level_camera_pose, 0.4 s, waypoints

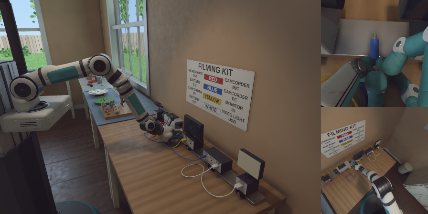R 98 624 1119, 72 57 39, -12 66 -74, 18, tips 0 19 119, 26 -8 108, 6 7 145, 14 -18 88, -9 -4 145. Base. Camera 649, -1 34 94, 100 2 0
R525656530572557539488566426018t500500500i500500500m500500500r500500500l500500500 B500500500

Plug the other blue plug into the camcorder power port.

R525656530572557539488566426022t500508482m489488489r498501505l515507489
